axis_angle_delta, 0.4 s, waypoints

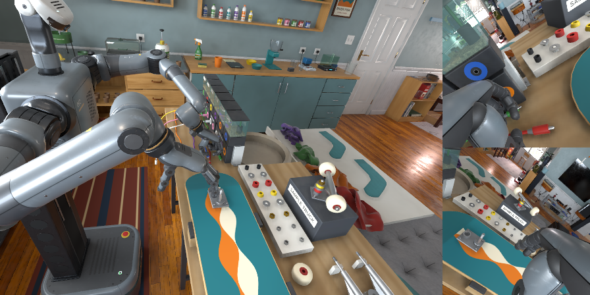R 444 -421 1174, 0 0 -100, 100 0 0, 96, tips 17 -13 122, 29 106 123, 6 107 125, -18 107 121. L 588 -35 967, 2 -9 -100, -99 -14 0, 6, tips 17 -30 107, 25 -60 108, 6 -44 74, -13 -40 66. Base. Camera 393 -826 1570, 24 79 -56, 97 -21 12

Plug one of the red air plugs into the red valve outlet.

right position: 0.0 0.0 0.0; rotation: 0.22 0.51 -0.83 0.1; thumb: 0.0 0.0 0.0
left position: -0.1 -1.0 -3.6; rotation: 0.77 -0.64 0.00 0.5; gripper: 0.8; thumb: 0.0 0.1 0.1; index: 0.0 -0.3 0.1; middle: 0.0 0.0 0.1; ring: 0.0 0.0 0.0
base: 0.0 0.0 0.0
